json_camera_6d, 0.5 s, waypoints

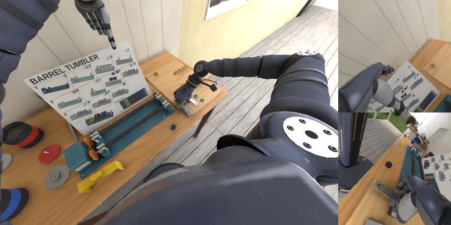R 75 -35 645, 0 52 85, -80 52 -31, 8, tips 18 30 107, 18 62 108, 6 44 66, -10 40 58, -21 40 53. L -215 -274 412, 0 52 85, 43 77 -47, 96, tips 15 12 123, 21 -106 124, 4 -106 125, -13 -107 122, -28 -104 102. Base. Camera 1387, 0 -52 -85
{"right": {"position": [0.075, -0.035, 0.645], "rotation": [0.603, 0.682, -0.414, -0.798, 0.515, -0.313], "gripper": 0.008, "thumb": [0.018, 0.030, 0.107], "index": [0.018, 0.062, 0.108], "middle": [0.006, 0.044, 0.066], "ring": [-0.010, 0.040, 0.058], "little": [-0.021, 0.040, 0.053]}, "left": {"position": [-0.215, -0.274, 0.412], "rotation": [0.903, -0.365, 0.224, 0.429, 0.769, -0.474], "gripper": 0.096, "thumb": [0.015, 0.012, 0.123], "index": [0.021, -0.106, 0.124], "middle": [0.004, -0.106, 0.125], "ring": [-0.013, -0.107, 0.122], "little": [-0.028, -0.104, 0.102]}, "base": [0.000, 0.000, 0.000]}

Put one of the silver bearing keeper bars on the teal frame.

{"right": {"position": [0.004, -0.082, 0.590], "rotation": [0.604, 0.678, -0.418, -0.797, 0.514, -0.318], "gripper": 0.000, "thumb": [0.018, 0.038, 0.103], "index": [0.019, 0.053, 0.103], "middle": [0.006, 0.045, 0.063], "ring": [-0.011, 0.042, 0.057], "little": [-0.021, 0.040, 0.052]}, "left": {"position": [-0.215, -0.274, 0.412], "rotation": [0.903, -0.365, 0.224, 0.429, 0.769, -0.474], "gripper": 0.096, "thumb": [0.015, 0.012, 0.123], "index": [0.021, -0.106, 0.124], "middle": [0.004, -0.106, 0.125], "ring": [-0.013, -0.107, 0.122], "little": [-0.028, -0.104, 0.102]}, "base": [0.000, 0.000, 0.000]}
